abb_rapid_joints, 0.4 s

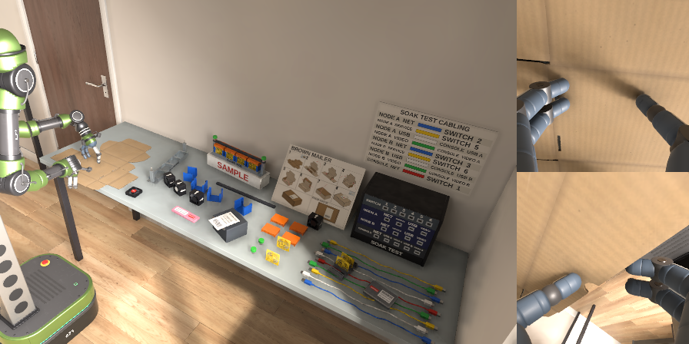R joints -19 -26 102 58 -36 120, 333 -30 -5, 10 36 -93, -67 -66 -33, 42, tips 0 -30 129, 12 29 130, -12 29 130. L joints -13 9 80 39 -79 101, 516 51 19, 2 1 -100, 4 -100 0, 72, tips 0 45 145, 12 -44 147, -12 -44 146. Torso joints 708. Base. Camera -584 -1607 1143, 74 41 -54, 52 -85 7
T_ROB_R: MoveAbsJ [-19.1,-25.9,102.2,57.7,-36.1,120.3], vmax, fine, tool0;
T_ROB_R: g_MoveTo 41.5;
T_ROB_R: Set_thumb [0.0,-29.7,129.3];
T_ROB_R: Set_index [11.5,29.0,130.4];
T_ROB_R: Set_middle [-11.5,28.9,130.4];
T_ROB_L: MoveAbsJ [-13.1,9.5,79.6,38.7,-78.7,100.6], vmax, fine, tool0;
T_ROB_L: g_MoveTo 71.9;
T_ROB_L: Set_thumb [0.0,45.2,145.5];
T_ROB_L: Set_index [11.5,-43.9,146.6];
T_ROB_L: Set_middle [-11.5,-43.7,146.2];
Set_torso [707.8];
Set_base [0.0,0.0,0.0];

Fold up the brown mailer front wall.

T_ROB_R: MoveAbsJ [-17.9,-24.5,104.7,53.9,-39.3,124.7], vmax, fine, tool0;
T_ROB_R: g_MoveTo 41.8;
T_ROB_R: Set_thumb [0.0,-30.0,129.3];
T_ROB_R: Set_index [11.5,28.8,130.1];
T_ROB_R: Set_middle [-11.5,28.9,130.1];
T_ROB_L: MoveAbsJ [-13.3,9.0,77.8,38.7,-77.8,100.0], vmax, fine, tool0;
T_ROB_L: g_MoveTo 74.8;
T_ROB_L: Set_thumb [0.0,47.0,146.9];
T_ROB_L: Set_index [11.5,-44.3,146.7];
T_ROB_L: Set_middle [-11.5,-45.7,148.2];
Set_torso [706.7];
